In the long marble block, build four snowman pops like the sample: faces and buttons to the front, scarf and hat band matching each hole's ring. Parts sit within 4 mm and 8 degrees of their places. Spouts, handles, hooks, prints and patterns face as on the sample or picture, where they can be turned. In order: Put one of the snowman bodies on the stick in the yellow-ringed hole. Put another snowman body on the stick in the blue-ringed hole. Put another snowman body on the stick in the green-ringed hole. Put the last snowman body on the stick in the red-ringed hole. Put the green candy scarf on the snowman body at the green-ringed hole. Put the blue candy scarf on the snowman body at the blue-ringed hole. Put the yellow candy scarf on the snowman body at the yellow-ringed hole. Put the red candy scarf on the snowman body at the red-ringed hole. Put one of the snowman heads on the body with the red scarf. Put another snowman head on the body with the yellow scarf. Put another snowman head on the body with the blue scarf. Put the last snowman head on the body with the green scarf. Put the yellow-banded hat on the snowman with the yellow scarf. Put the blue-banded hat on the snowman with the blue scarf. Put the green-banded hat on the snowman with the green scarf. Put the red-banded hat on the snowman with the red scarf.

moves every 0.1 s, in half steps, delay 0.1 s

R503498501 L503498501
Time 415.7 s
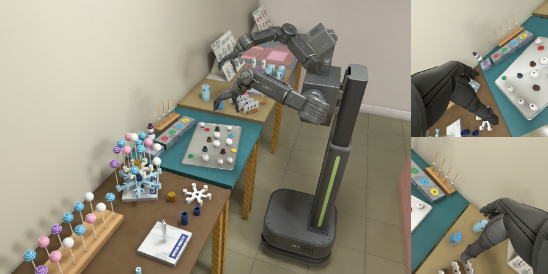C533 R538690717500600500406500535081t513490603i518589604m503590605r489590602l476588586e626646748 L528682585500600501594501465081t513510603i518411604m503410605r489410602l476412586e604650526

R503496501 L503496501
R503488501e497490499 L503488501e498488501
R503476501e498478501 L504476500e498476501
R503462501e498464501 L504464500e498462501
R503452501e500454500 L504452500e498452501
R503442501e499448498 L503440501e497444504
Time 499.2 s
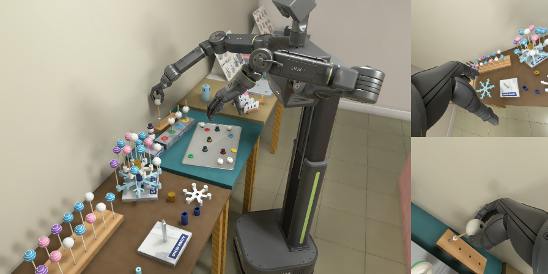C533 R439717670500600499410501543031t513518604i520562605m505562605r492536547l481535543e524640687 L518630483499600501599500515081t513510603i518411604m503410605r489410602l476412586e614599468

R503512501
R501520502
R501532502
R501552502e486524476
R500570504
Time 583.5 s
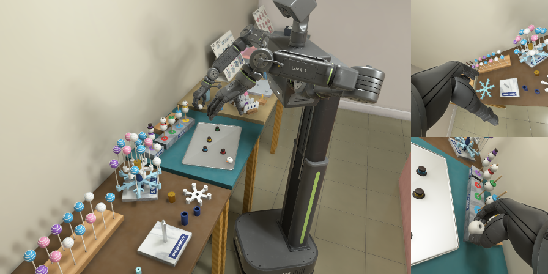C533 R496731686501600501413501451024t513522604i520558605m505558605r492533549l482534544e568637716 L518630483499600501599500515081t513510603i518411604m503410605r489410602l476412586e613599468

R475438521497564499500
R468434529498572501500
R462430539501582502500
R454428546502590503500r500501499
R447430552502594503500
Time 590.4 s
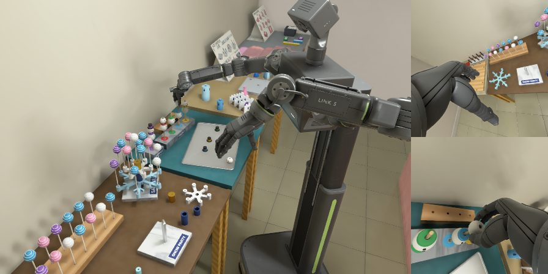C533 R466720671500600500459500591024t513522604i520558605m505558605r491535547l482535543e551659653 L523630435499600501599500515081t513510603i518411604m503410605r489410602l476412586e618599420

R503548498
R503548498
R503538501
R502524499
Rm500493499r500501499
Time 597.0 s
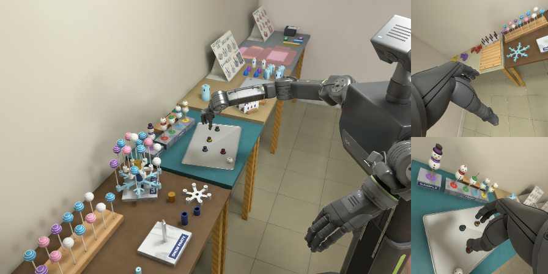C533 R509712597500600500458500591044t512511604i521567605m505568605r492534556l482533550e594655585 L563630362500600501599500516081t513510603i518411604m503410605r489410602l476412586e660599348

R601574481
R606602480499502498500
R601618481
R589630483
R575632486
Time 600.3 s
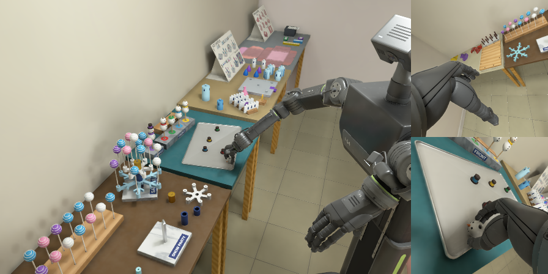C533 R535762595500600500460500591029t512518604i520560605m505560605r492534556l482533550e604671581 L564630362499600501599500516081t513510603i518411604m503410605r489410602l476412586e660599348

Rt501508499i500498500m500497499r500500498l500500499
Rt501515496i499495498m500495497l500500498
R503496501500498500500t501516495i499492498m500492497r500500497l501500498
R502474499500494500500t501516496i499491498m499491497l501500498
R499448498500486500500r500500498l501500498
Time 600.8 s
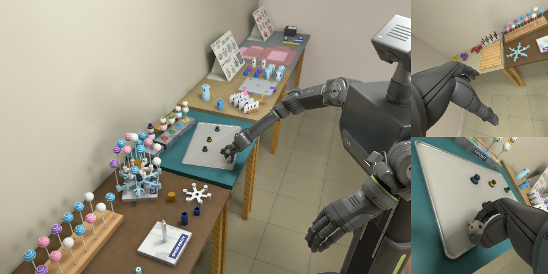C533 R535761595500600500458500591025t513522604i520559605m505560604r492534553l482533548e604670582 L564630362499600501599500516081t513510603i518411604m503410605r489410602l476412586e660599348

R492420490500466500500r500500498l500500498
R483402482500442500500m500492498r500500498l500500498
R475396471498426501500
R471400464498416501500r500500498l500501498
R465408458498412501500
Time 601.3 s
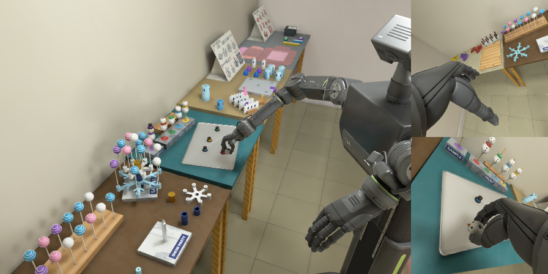C533 R531742590500600500426500567024t513522604i520558605m505559605r492534550l482533545e608653591 L564630362499600501599500516081t513510603i518411604m503410605r489410602l476412586e660599348

R461416455500408500500
R459422452499408498500r500501498l500501499
R457426451499408498500
R454430450498408501500
R450432447497408504500
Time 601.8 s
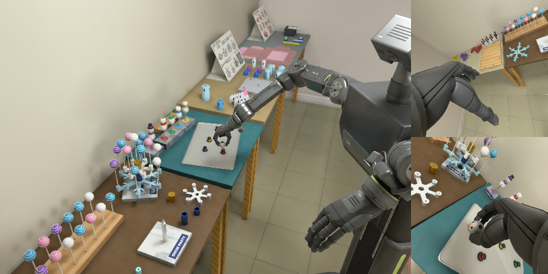C533 R522725580502600501400502505024t513522604i520558605m505559605r492535548l482535543e608643594 L564630362499600501599500516081t513510603i518411604m503410605r489410602l476412586e659599348

R446434443497408504500r499501499
R440436437497410504500
R435442428497412502500
R435450424498416501500
R441464430498430501500
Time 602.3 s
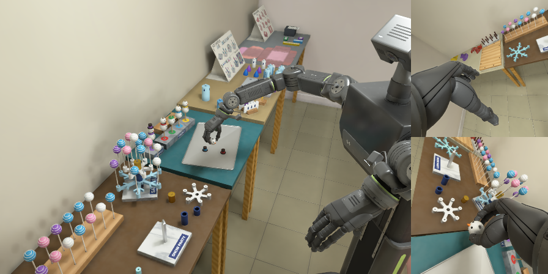C533 R509713567501600500418501443024t513522604i520558605m505559605r491535547l482535543e598650588 L564630362499600501599501516081t513510603i518411604m503410605r489410602l476412586e660599348

R451480440499448503500
R471490461499468503500
hold
R500498496
hold
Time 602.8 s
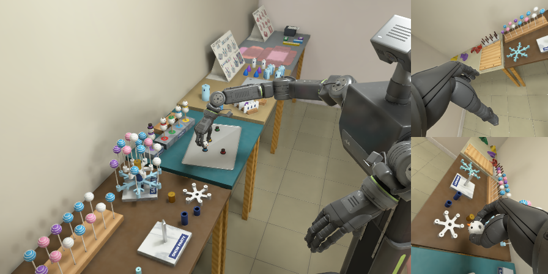C533 R503710558500600500434500425024t513522604i520558605m505559605r491535547l482535543e589655582 L564630362499600501599500516081t513510603i518411604m503410605r489410602l476412586e660599348

hold
hold
B501498500
Rt500515496r500501500 B502492500
B505483500
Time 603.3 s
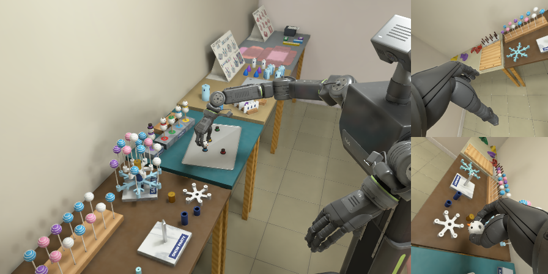C533 R502710559500600500434500425024t512522604i520558605m505559605r491536547l482535543e588655583 L563630362499600501599501516081t513510603i518411604m503410605r489410602l476412586e659599349

B508474501
B510466501
B512459501
B515453501
B517447501
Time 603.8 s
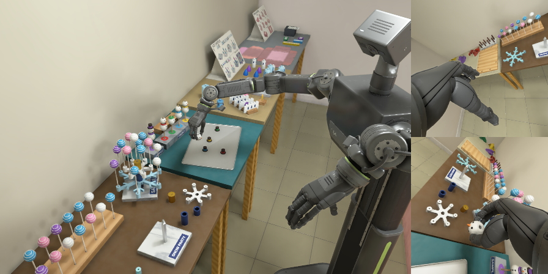C533 R493711578500600500434500425024t512522604i520558605m505559605r491536547l482535543e579655601 L555630381499600501599500516081t513510603i518411604m503410605r489410602l476412586e650598368

B517443501
B518440501
B519437501
B520436501
B519437501
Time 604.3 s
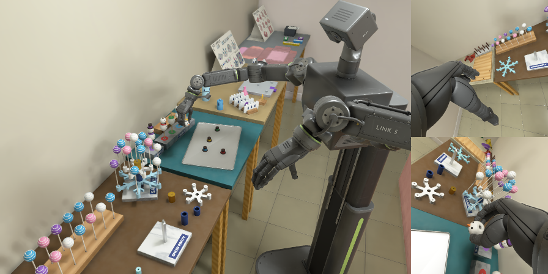C533 R477710608500600500435500424024t512522604i520558605m505559605r491536547l482535543e563655632 L540630412499600501599501517081t513510603i518411604m503410605r489410602l476412586e635599399

B519439502
B518442502
B517446501
B515451500
B513457501
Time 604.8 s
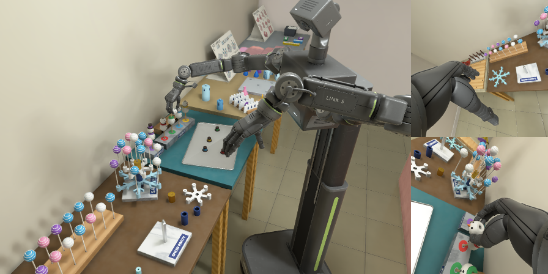C533 R462711637500600500435500424024t512522604i520558605m505559605r491536547l482535543e548655661 L525630441499600501599500517081t513510603i518411604m503410605r489410602l476412586e622599428

B510465501
B508473501
B506481500
B503489500
hold
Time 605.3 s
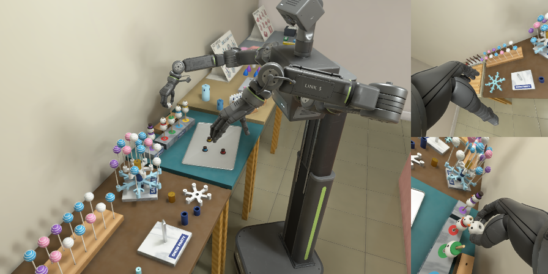C533 R455711649500600500435500424024t512522604i520558605m505559605r491536547l482535543e542655673 L519630454500600501598500517081t513510603i518411604m503410605r489410602l476412586e616599440

hold
hold
hold
Rt502515496
hold
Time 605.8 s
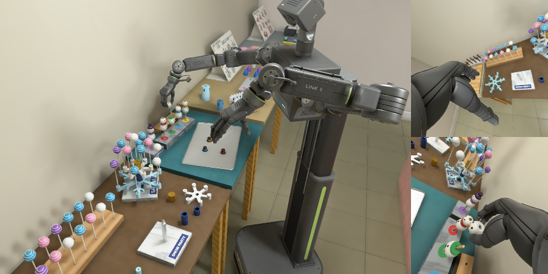C533 R456710649500600500435500424024t512522604i520558605m505559605r491536547l482535543e542655673 L520630453499600501598501517081t513510603i518411604m503410605r489410602l476412586e616599440

hold
hold
hold
R507498526500502500500
R510498551500504500500
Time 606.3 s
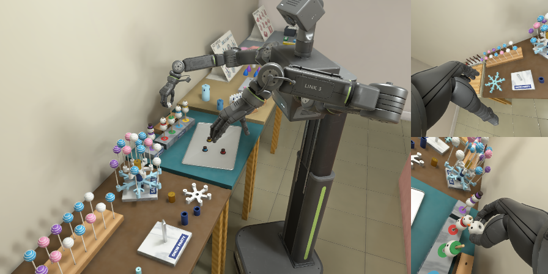C533 R456711650500600500435500424024t512522604i520558605m505559605r491536547l482535543e542655673 L520630453499600501598500517081t513510603i518411604m503410605r489410602l476412586e616599441

R509498550
R507500528
hold
hold
hold
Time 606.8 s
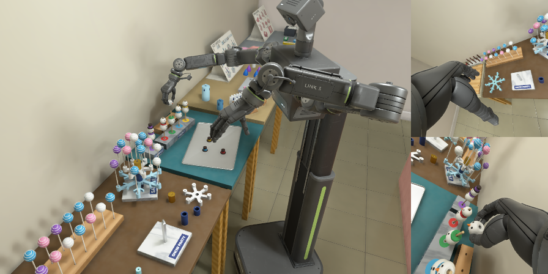C533 R457711656500600500434500425024t512522604i520558605m505559605r491536547l482535543e543655674 L520630453499600501598500517081t513510603i518411604m503410605r489410602l476412586e616599441

hold
R503498501
hold
hold
hold
R507514496
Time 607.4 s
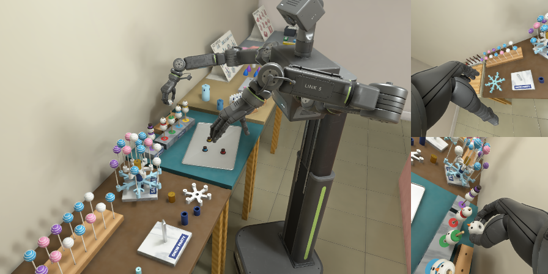C533 R457711656500600500434500425024t512522604i520558605m505559605r491536547l482535543e543655674 L520630453499600501598500517081t513510603i518411604m503410605r489410602l476412586e616599441

R510528492
R510536492
R507534496
R503526498
R502518499
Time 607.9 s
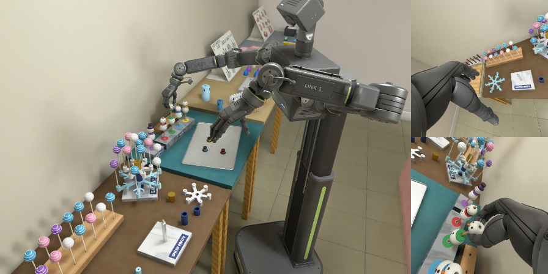C533 R458717655500600500434500425024t512522604i520558605m505559605r491536547l482535543e543657673 L520630453499600501598500517081t513510603i518411604m503410605r489410602l476412586e616599441

R502512499
R503512501
R503514501
R502518499
R502534499
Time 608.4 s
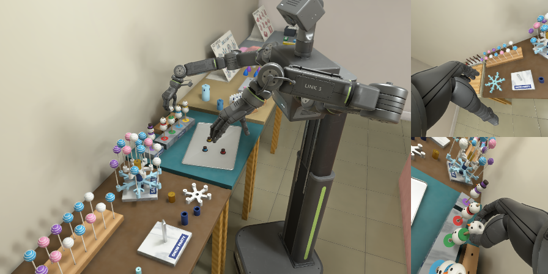C533 R458720655500600500434500425024t512522604i520558605m505559605r491536547l482535543e543659672 L520630453499600501598500517081t513510603i518411604m503410605r489410602l476412586e616599441

R502548499
R503548501
R501538502
R501524502
hold
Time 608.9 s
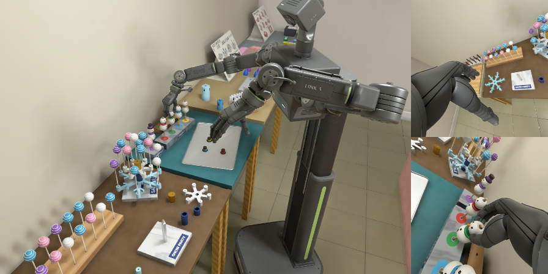C533 R457728655500600500434500425024t512522604i520558605m505559605r491536547l482535543e541663669 L520630453499600501598500517081t513510603i518411604m503410605r489410602l476412586e615599440

hold
hold
R503498501
hold
hold
hold
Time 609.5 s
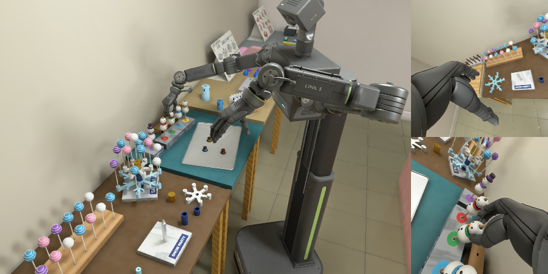C533 R457728655500600500434500425024t512522604i520558605m505559605r491536547l482535543e541663669 L520630453499600501598500517081t513510603i518411604m503410605r489410602l476412586e615599441

Rt501509498i499495499m500496499
R502500499t500502500i500499500m500499500
Rt500499500i500501500m500501500
Rt500499500i500502500m500501500
Rt500499500i500502500m500502500
Rt500498500i500502500m500503500
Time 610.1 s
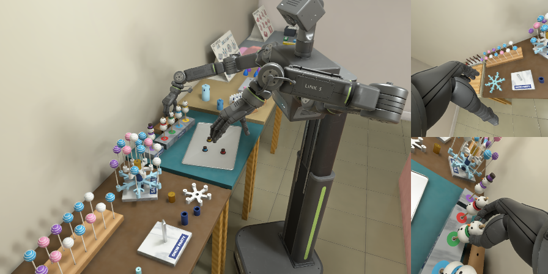C533 R457728655500600500434500425029t512519604i520560605m505561605r491536547l482535543e541663669 L520630453499600501598500517081t513510603i518411604m503410605r489410602l476412586e616599441

Rt500491500i500507500m500508500r500499502l500500501
R503498501m500506500r500498503l501498503
Rt501494500r500498506l500498504
Rl500499502
Rl500500501
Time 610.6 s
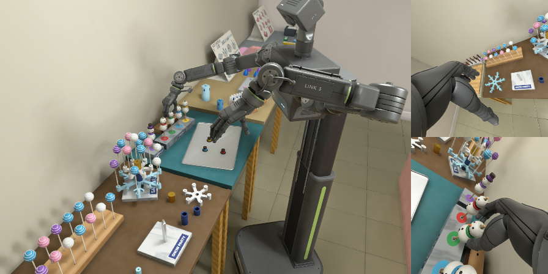C533 R457728655500600500434500425044t513511604i520567605m505568605r491534553l482533547e541663669 L520630453499600501598500517081t513510603i518411604m503410605r489410602l476412586e616599441

Rr500500502l501500501
Rr500500502
Rl500500501
Rl500500501
Rl500500501
Rl500500501
R503480501l500500501
R504460500l501500501
R506442499
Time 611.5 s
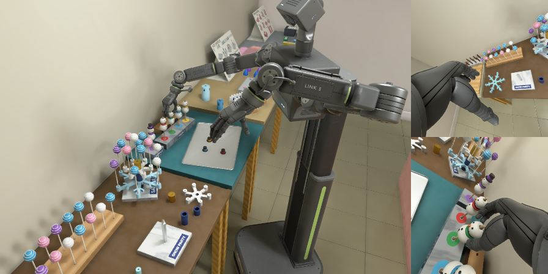C533 R457726655500600500434500425045t513511604i520567605m505568605r491534555l482533549e542662670 L519630453499600501598500517081t513510603i518411604m503410605r489410602l476412586e616599441

R511436499
R537454496500502500500
R568480490
R600514483500504500500
R624536480498504501500
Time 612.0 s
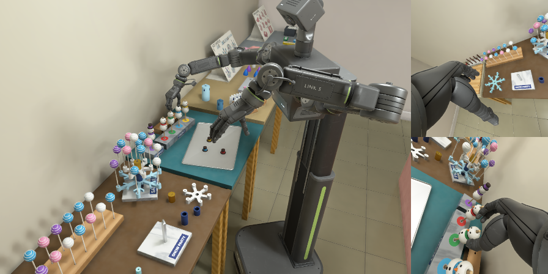C533 R467719654500600501433500426045t513511604i520567605m505568605r491534555l482533550e551654679 L519630453499600501598500517081t513510603i518411604m503410605r489410602l476412586e616599441

R633554476497504499500
R635566475497506499500
R632576477499506498500
R625582479499506498500
R617590481499504498500
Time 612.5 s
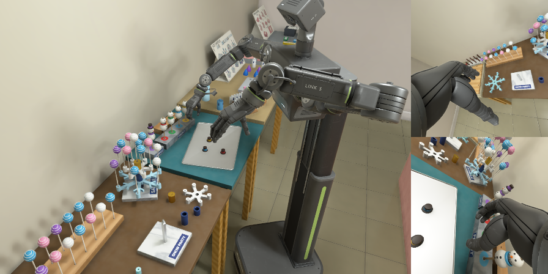C533 R495733649499600500430500429045t513511604i520567605m505568605r491534555l482533550e563642686 L520630453499600501598500517081t513510603i518411604m503410605r489410602l476412586e615599441

R607596482499504498500
R585592487500504500500
R557580491
R530552497
R513526499
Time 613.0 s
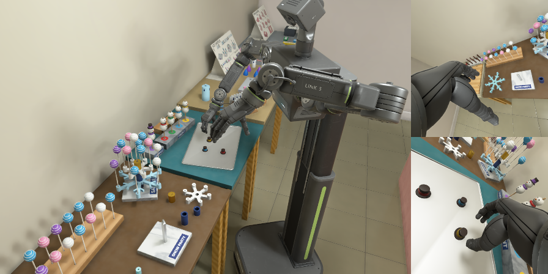C533 R511751646499600500428500431045t513511604i520567605m505568605r491534555l482533550e567650686 L520630453499600501598500517081t513510603i518411604m503410605r489410602l476412586e615599441

hold
hold
hold
R498514497t500502500i500499500m500498500
R496528493t500505500i500495500m500495500e490526490
R495538491t500505500e492538486
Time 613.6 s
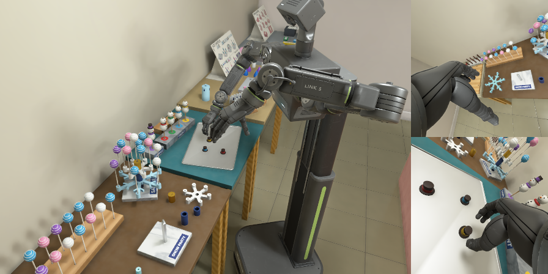C533 R511754646500600500428500430043t513511604i520567605m505567605r491534555l482533550e567653685 L520630453499600501598500517081t513510603i518411604m503410605r489410602l476412586e615599441

R496540493t500502500i500499500m500499500
R499536498t500507499i500497500m500497499r500500499
R502530499t500501500i500499500m500499500r500500501
R503518501t500507499i500496500m500496499r500500499
Rt500499500i500501500m500500501r500500501
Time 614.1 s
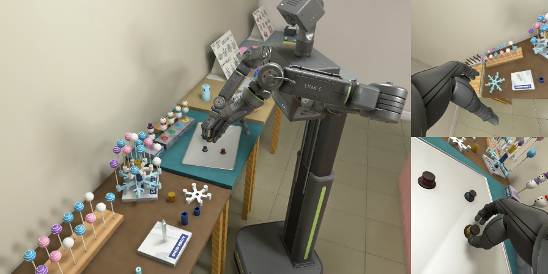C533 R510762645500600500428500430032t513518604i520562605m505562605r491534555l482533550e568661682 L520630453499600501598500517081t513510603i518411604m503410605r489410602l476412586e615599441

Ri500501500
hold
hold
Rt500502500i500498500m500497499
Rt500508500i500492500m500491499
Rt500511500i500489500m500488500
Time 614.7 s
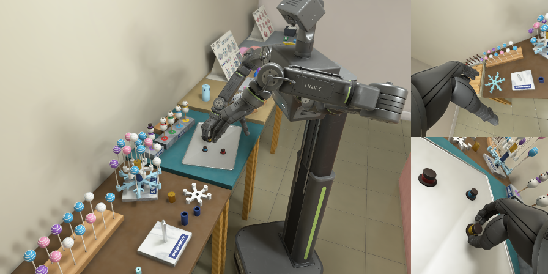C533 R510762645500600500428500430030t513519604i520561605m505560605r492534556l482533550e568661682 L520630453499600501598500517081t513510603i518411604m503410605r489410602l476412586e615599441

Rt500501500i500498500m501500500r500500499
Rt500504499i500499499m500499499
Rt500509498i499498499m500496498r500500497l500500498
R502494499t501511497i499495499m500494498
R501472502l501500498
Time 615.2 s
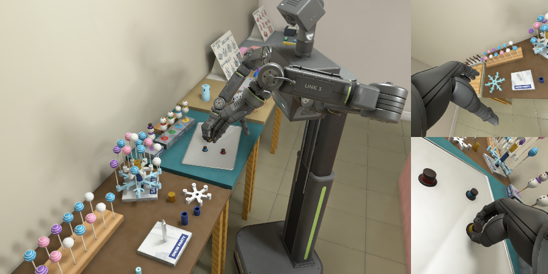C533 R510762645500600500428500431015t513527604i520554605m505554605r492534554l482533549e568661682 L520630453499600501598500517081t513510603i518411604m503410605r489410602l476412586e615599441

R498442505500502500500i500495499m500494498r500500498l501500498
R489408517t500508498r500500498
R475382532500504500500r500500498l500500498
R460372552499504498500r500500498l500500498
R447372566499504498500t500510497r500500498
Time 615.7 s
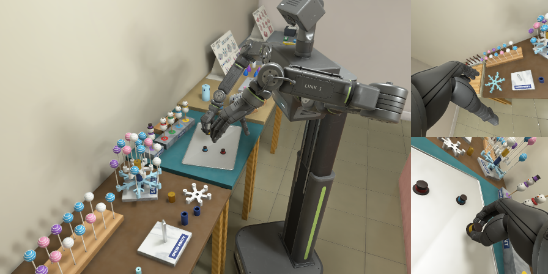C533 R507746649499600500427500432014t513527604i520553605m506553604r492533551l482533546e565642687 L520630453499600501598500517081t513510603i518411604m503410605r489410602l476412586e615599441

R438380578499506498500
R429388587498506501500r500501498l500501499
R424396595498506501500
R420406599498506501500
R416418604
